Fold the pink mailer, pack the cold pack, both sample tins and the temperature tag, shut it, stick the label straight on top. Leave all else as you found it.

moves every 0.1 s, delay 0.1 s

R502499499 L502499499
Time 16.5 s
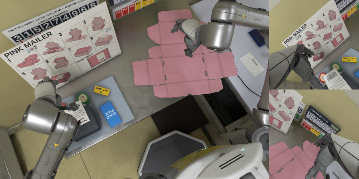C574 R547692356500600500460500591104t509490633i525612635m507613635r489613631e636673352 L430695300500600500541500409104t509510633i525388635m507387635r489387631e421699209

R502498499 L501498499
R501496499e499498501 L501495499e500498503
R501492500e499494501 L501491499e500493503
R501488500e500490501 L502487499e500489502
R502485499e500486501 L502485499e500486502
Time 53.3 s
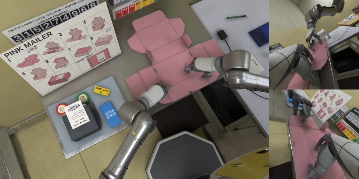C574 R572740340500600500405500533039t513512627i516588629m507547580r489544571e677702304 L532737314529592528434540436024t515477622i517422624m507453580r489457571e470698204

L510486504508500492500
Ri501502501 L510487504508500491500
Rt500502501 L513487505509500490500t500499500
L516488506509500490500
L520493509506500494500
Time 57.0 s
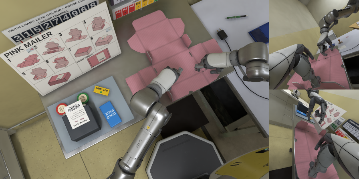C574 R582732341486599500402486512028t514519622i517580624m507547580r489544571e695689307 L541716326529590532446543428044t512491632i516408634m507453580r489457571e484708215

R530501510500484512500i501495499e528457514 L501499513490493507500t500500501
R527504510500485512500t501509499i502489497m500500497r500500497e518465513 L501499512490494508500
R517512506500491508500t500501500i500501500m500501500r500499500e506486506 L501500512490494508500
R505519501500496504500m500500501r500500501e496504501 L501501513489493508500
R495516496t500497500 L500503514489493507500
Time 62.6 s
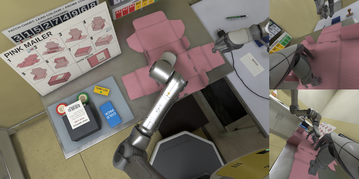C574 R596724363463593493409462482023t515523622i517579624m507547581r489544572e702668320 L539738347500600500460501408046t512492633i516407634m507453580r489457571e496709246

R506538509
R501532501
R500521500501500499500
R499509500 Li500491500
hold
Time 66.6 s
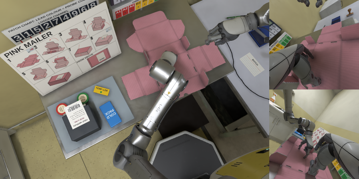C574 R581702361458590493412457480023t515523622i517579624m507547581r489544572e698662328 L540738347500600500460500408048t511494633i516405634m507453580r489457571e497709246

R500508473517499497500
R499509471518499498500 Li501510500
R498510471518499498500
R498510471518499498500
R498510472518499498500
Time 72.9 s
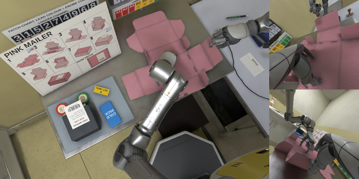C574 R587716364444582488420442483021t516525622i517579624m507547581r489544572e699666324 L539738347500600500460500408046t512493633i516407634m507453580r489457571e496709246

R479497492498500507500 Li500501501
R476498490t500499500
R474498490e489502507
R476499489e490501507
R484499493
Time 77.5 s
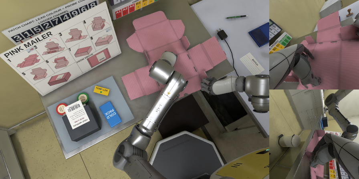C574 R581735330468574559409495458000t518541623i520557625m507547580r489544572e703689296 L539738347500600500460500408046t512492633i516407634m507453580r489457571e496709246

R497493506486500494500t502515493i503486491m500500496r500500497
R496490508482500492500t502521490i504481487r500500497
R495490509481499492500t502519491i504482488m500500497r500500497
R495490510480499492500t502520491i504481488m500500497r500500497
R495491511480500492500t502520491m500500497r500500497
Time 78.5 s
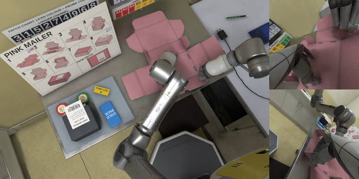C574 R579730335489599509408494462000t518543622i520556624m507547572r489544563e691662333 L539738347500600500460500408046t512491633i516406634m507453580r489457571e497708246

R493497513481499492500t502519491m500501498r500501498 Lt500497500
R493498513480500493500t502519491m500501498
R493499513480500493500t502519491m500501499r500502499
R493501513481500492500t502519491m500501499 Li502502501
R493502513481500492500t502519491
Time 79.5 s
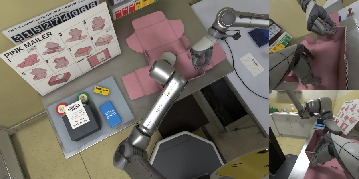C574 R575729345515582445406495466000t518543622i520556624m507549568r489547560e662659347 L539738347500600500461500408046t512491633i516406634m507453580r489457571e497709246

R495508509482500493500t502519491
R497506505489500495500t502519491
Rt502520491
Rt502520491
Rt502519491
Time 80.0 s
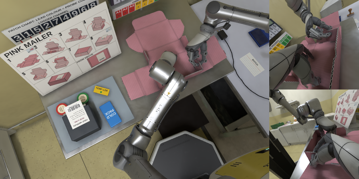C574 R574730348522566428406495467000t518543622i520556624m507549568r489547560e648664347 L539738347500600501461501408046t512492633i516406635m507453580r489457571e497709246

R500502500499500500500t501517493i503484490
Rt500507497i501493496
Rt500499500i500500501
Ri500501500 Li501503500
Rt500499500 Li501504500
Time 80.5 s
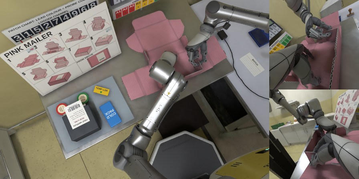C574 R574730348522565428406495467000t518542622i519557624m507549568r489547560e647665347 L539738347500600501461501408046t512492633i516406635m507453580r489457571e497709246

Ri500501499 Lt500496501
Rt500498500i500502500
R499500499t499494500i499507500m500499503r500499502
Rt499491500i499510500m500498507r500497506
Rt498489500i498511500m500498508r500497507
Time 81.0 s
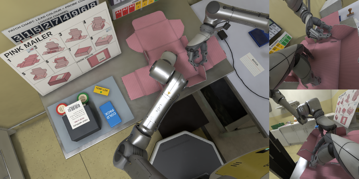C574 R574731348522565428406495467000t518539622i519561624m507548568r489547560e647665347 L539738347500600500461500408046t512492633i516406634m507453580r489457571e497709246

Rt498489500i498511500m500499507r500498507
Rm500500505r500499505
Rt500497500m500501504 Li502504501
Rr500500502 Lt501497500
R500499499
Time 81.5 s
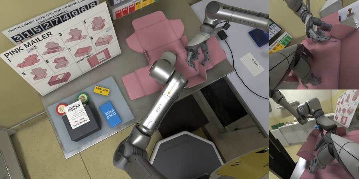C574 R574731348522565428406495467020t515525622i517576624m507547579r489543570e647665347 L539738347500600500461500408046t512492634i516406635m507453580r489457571e497709246

R500486500
R499470501501500500500e510483507
R496464509504500501500e508476509
R492468518508500503500
R488480529511500505500 Li502504500
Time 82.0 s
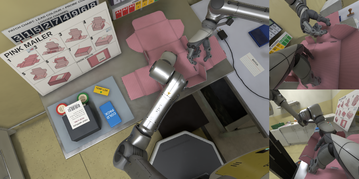C574 R573720350521568430406496467020t516526622i517576624m507547580r489543571e651657350 L539738347500600501461501408046t512492633i516406635m507453580r489457571e497709245

R484492536514500506500
R483500539516500506500
R483502539516500506500e479492504
R483502540517500507500e478492504
R483503539517500507500e479494502
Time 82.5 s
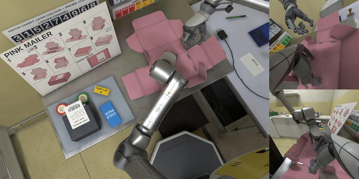C574 R566718368514584447406494466020t516526622i517576624m507547580r489543571e644653352 L539738347500600500461500408046t512492633i516406634m507453580r489457571e497709246

R486509531514500506500
R491518520510500504500
R496517510 Li501505501
R499509503
hold
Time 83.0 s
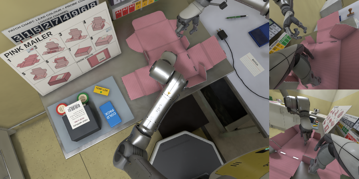C574 R560723382506593465407493464020t516526622i517576624m507547580r489543571e636654352 L539738347500600500461500408046t512492633i516406634m507453580r489457571e497709246

Lt501496501
hold
hold
hold
R499507500t500501500i500498500
R498514500t501505500i501495500 Li502505500
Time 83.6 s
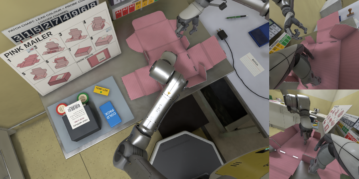C574 R560724383506594466407493464020t516526622i517576624m507547580r489543571e636654352 L539738347500600500461500408046t512492633i516406635m507453580r489457571e497709246

R498518500i501494500
R499518501501499500500t501505500i501494500
R499518500t501505500i501494500
R499516500t501505500i501494500 Lt501497500
R499510499t501505500i500494500
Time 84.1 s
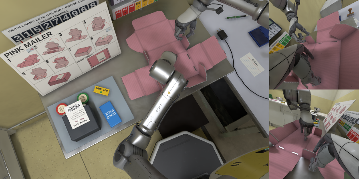C574 R559733383507594466407493463008t517533622i519567624m507547580r489543571e628659349 L539738347500600500461500408046t512492633i516406634m507453580r489457571e497709246

Rt501505500i500494500
Rt501505500i501494500 Lt500497500
Rt501505500i501494500
Rt501505500i501495499
Rt501505500
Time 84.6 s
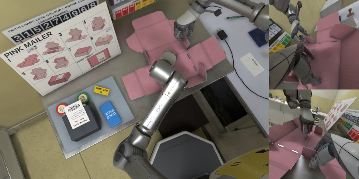C574 R559735383507594466407493463000t518540622i520559624m507547580r489543571e628659349 L539738347500600500461500408046t512492633i516406634m507453580r489457571e497709246

Rt500504498i500496497
R500499499501500500500t501511495i502488493m500500497r500500498
R501496497507500503500t502517491i504482488r500500497 Lt501496501
R503493494514500506500t502519491i504481488m500500496r500500497e549496505
R505490491518500508500t502519491m500500497r500500497
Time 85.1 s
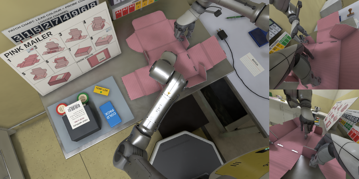C574 R559735383505596472407494463000t518542622i520556623m507547577r489543569e638659350 L539738347500600500461500408046t512492633i516406634m507453580r489457571e497709246

R505490489519500508500t502519491m500500497r500500497
R504491489519500509500t502519491m500500497r500500497 Li501505501
R504492488519500509500t502519491m500500497r500501497
R504493488519500509500t502519491m500500497r500501497
R504494487518500508500t502519491m500500497r500501497
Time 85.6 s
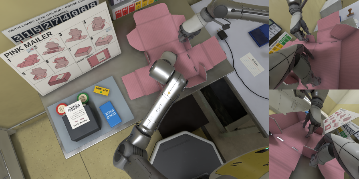C574 R561732380492600503408494461000t518542622i520556623m507548573r489544565e658657349 L540738347500600500461500408046t512493633i517407635m507453580r489457571e497709246

R504495487518499508500t502519491m500500497
R504496486519499509500t502519491m500501497r500501498
R504497486519500509500t502519491
R504498485519500509500t502519491r500502499
R504500485519499508500t502519491 Li500503500
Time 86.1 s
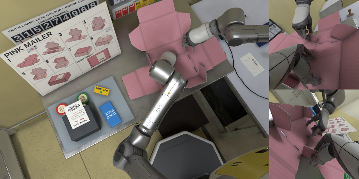C574 R563729376478591535409494459000t518542622i520556623m507549568r489545561e675661343 L540738347500600500460501408046t512493633i517407635m507453580r489457571e497709246

R504501485519499508500t502519491
R504503486519500508500t502520491
R504504486518500508500t502520491
R503505488512500505500t502520491 Lt501495500
R502505490t502520491
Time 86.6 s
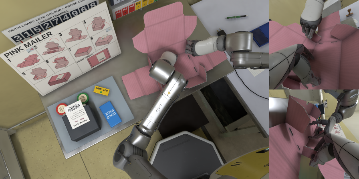C574 R565728371466571561410495457000t518542622i520556623m507549568r489547560e685680325 L540738347500600500460500408046t512493633i517407635m507453580r489457571e497709246

R501505492t502520491i504482489 Li500503500
R502506492t502520490
R502507492t502520490
R502508492t502520490 Li499502501
R502508493t502520491 Lt501494501
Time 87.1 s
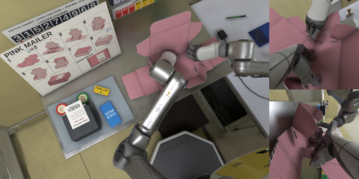C574 R566729367465568565410495457000t518542622i520556624m507549568r489547560e687684319 L540738347500600500460500408047t512493633i517407634m507453580r489457571e497709246

R502509494t502520491
R501507496t502520491
Rt502520491
Rt502520491 Li499502500
Rt502520491
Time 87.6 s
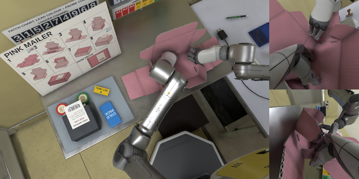C574 R567731365465568565410495456000t518542622i520556624m507549568r489547560e688686317 L540738347500600500459500409046t512492633i516407635m507453580r489457571e496709246

Rt502520491 L498511497
Rt502520491 L498506497
Rt502520491 L498498497
Rt502520491 L499478496t501496500
Rt502520491 L500457494t500499500i500501500
Rt502520491 L498449489503503499500t500503499i501499499
R499505499t502520491 L494455486505507499500t500504499i501498499
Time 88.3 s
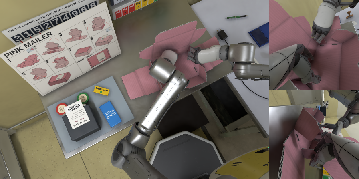C574 R567731365465568565410495456000t518542622i520556623m507549568r489547560e688686317 L539730346500600500460500408040t512487634i515408635m507453580r489457571e495708247

Rt502520491 L489471483508512499500
Rt502520491 L486486482510515498500i500499500
Rt502520491 L484497481511516497500t500501500
Rt502520491 L483502482511516497500e477495466
Rt502520491 L483504482511515497500
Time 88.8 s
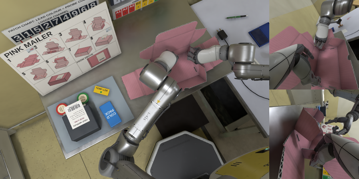C574 R567731365465568565410495456000t518542622i520556623m507549568r489547560e688686317 L535717338504599514442514419045t512491633i516406634m507453580r489457571e483704239

Rt502520491 L484505482510515497500
Rt501520491 L484506483510516498500
Rt501520491 L483506483511516498500
Rt501520491 L483506483511516497500
Rt501520491 L483505483511515497500
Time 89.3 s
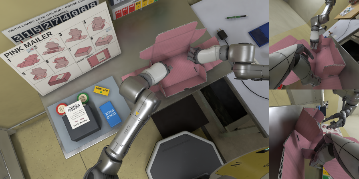C574 R567731365465568565410495456000t518542622i520556623m507549568r489547560e688686317 L527720330513594531424530443046t512492633i516406634m507453580r489457571e470698222

Rt501520491 L483506483511515497500
Rt501520491 L484506483510516497500
Rt501520491 L484506484510516498500
Rt501520491 L484505486510515498500
Rt501520491 L490503491506510498500
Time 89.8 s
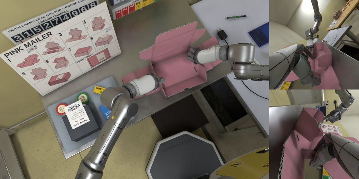C574 R567731365465568565410495457000t518542622i520556623m507549568r489547560e688686317 L519722322527586543413541472046t512492633i516406634m507453580r489457571e458686213

Rt501520491 L497500496502504499500
Rt501520491
Rt501520491
Rt501520491
Rt501520491
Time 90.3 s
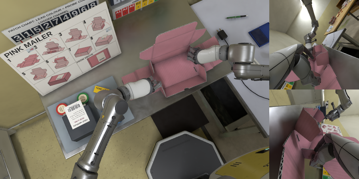C574 R567731365465568565410495456000t518542622i520556623m507549568r489547560e688686317 L517723320532583545412544482046t512492633i516406634m507453580r489457571e457685211

Rt501520491 Lt500497501i500496500m500500501
Rt501520491 Lt503481503i502485499m499501516r500501507
Rt501520491 Lt508450498i506460488m497469549r499491536
Rt501520491 Lt513427483i508450476m497412547r495446557
Rt501520491 Lt516424465i509465480m499391513r493399533
Rt501520491 Lt510453472i507483487m501420483r493400494
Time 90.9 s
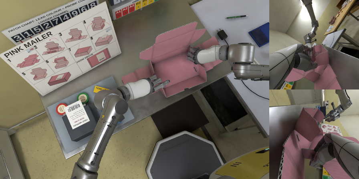C574 R567731365465568565410495456000t518542622i520556623m507549568r489547560e688686317 L517723320532583545412544482038t522432627i523359618m503394637r487427625e457685212

Rt501520491 Lt505480485i504491491
Rt501520491 Lt502494494i502493493m500489491
Rt501520491 Lt501496495m500494494r500495495
Rt501520491 L500509498m500495495
Rt501520491 L501523496
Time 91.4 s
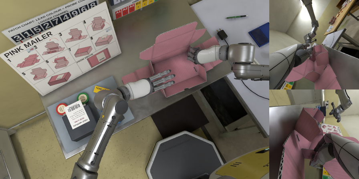C574 R567731365465568565410495456000t518542622i520556623m507549568r489547560e688686317 L517723320532583545412544482039t530396602i529345605m505336612r481344606e457685212

Rt501520491 L502535495
Rt501520491 L501539495500499500500
Rt501520491 L500533499
Rt501520491 L497524506
Rt501520491 L495513512
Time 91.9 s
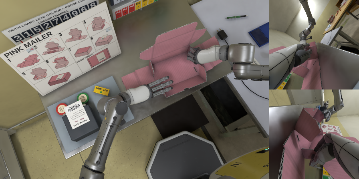C574 R567731365465568565410495456000t518542622i520556623m507549568r489547560e688686317 L517740319532583546412544481040t530396601i529345605m505334610r481344605e462691210

Rt501520491 L493505514i500501500
Rt501520491 L493503514i500503504
Rt501520491 L493502515i500504505
Rt501520491 L494503514i500506508
Rt501520491 L494504514i501508510
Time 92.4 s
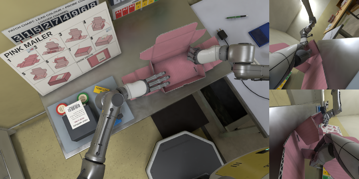C574 R567731365465568565410495456000t518542622i520556623m507549568r489547560e688686317 L514741326533583545413545482042t530396601i528340598m505334610r481344605e464693217

Rt501520491 L495506512498499501500i501508510
Rt501520490 L495508509496499500500i502508510
Rt501520490 L496509507494500499500i503507508
Rt501520491 L497510506493500499500i504507509
Rt501520491i504483489 L498511505492500499500i504508509
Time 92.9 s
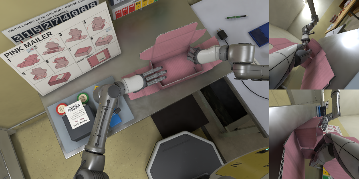C574 R567731365465568565410495456000t518542622i520556623m507549568r489547560e688686317 L512744331536584540415547478041t530396601i527343602m505334610r481344605e465693223

Rt501520491 L498511503492500500500
Rt501520491 L499512502491500499500i503509511
Rt501520491 L504512499489500496500i502510511
Rt501520491 L508511495488501494500t500499500i504511512
Rt501520491 L509511493488501494500
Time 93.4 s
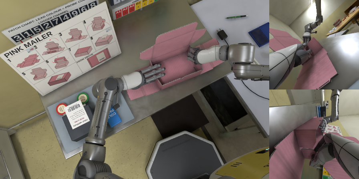C574 R567731365465568565410495456000t518542622i520556623m507549568r489547560e688686317 L513747332544586526419551471040t530396601i528344603m505334610r482342603e466693231

Rt501520491 L508511494490501496500r498502503
Rt501520491 Li504509509r497502503
Rt501520491 Lr496506508
Rt501520491 L500509497498500503500i505508509
Rt501520490 Li505508509r496508511
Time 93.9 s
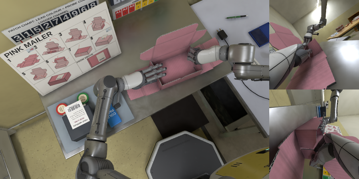C574 R567731364465568565410495456000t518542622i520556623m507549568r489547560e688686317 L516747331551584518423554467039t530396602i528346605m505334610r483338598e468694234

Rt501520490 Li505508509r495507509
Rt500516493i503486492 Li505509509r495508510
Rt500506498i501494497 Li506508508r494510512
Rt500499500i500500501 Lr494510512
Ri500501500 Li505507507r493511512
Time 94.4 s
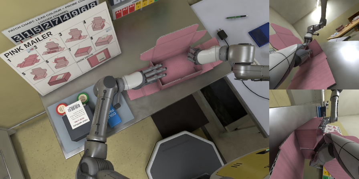C574 R567731364465568565410495456000t518542622i520556624m507549568r489547560e687686317 L516746330551584519423555467040t530396602i529346606m505334610r483339599e467694233

Rt500499500i500501500 Li504507507r493511512
Ri500501499 Lr493511512
Rt500498500i500502499 Lt500499498i504506506r493512512
Rt499493500i499508499m500500502r500499503 Lr494513512
Rt498491500i498513499m500499507r500497506 Lt501498498r494513512
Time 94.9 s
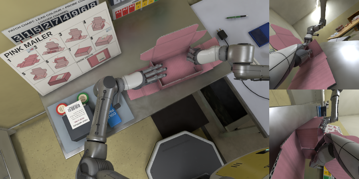C574 R567732365465568564410495456000t518539622i519559623m507549568r489547560e687686317 L516746330551583520423555468040t530396602i530346606m505334610r481340602e467694233

Rt499494500i499509500m499498508r500497507 Lt501498497i503506506r494511510
Rm499499508r500498507 Lr494511509
Rt500500501i500500501m499500505 Lt500499498r494512510
R501498498i500499501r500500503 Lt501498498
R504492493m500500502 Lt500500501i503507508r495510509
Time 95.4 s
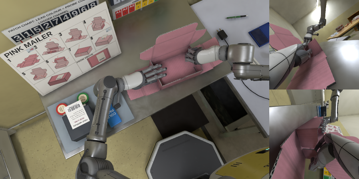C574 R567732365465568564410495456010t517532622i518570624m506547578r489543570e687686317 L516747330551584519423555467040t530395600i530345604m505334610r481346605e467694233

R508485486 Lt500499500r495507508
R510481481 Lt500499499i502507508r495508509
R511480481499500500500 Lt500500499r495508509
R515478490494499501500 Lt500501500r495510511
R519479501487498501500 Lt500500499i503508509r495511512
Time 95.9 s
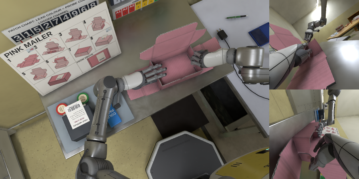C574 R572724357465569564410495456009t517532623i518569624m507547580r489543571e693684315 L516747330551584519423555467040t530395601i529344604m505334610r480343603e467694233

R523479508482497502500 Lt500498498r496512513
R524479510481496502500 Lt500501502r496511512
R522480509482497502500 Lt500500501
R520482507483497501500 Lt500498498r495511512
R520486510486499500500e498432523
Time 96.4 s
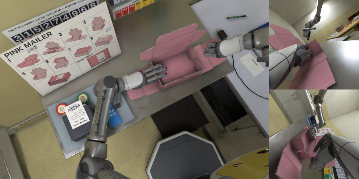C574 R583714359460582540413479456009t517532623i518569624m507547580r489543571e703654327 L516746331551584519423555468040t530396602i528345604m505334610r481343604e467694233

R519488512488500500500e503466506 Li504507508r495512513
R516491506488498501500e506494496 Lt501498497
R515490503487497502500e506503494 Li504509509r495514514
R519492507485497502500 Lt500500499i504511511r495514514
R524495512483497501500 Lr495514513
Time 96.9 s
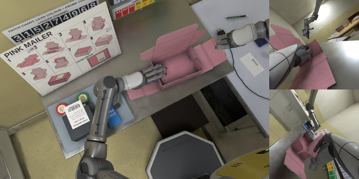C574 R592709362457588520415468459009t517532623i518569624m507547580r489543571e706638330 L516746330552583520423555468038t531395600i528345605m505334610r481343605e467694233

R529500515481496502500 Lt500499499i505507506r494512512
R531504516481497502500
R532507517481497502500e493516502 Li505505505
R530508516482497501500e489514506 Lt500500501i504507506
R519506510488498501500e491510505 Lt500501502r494513513
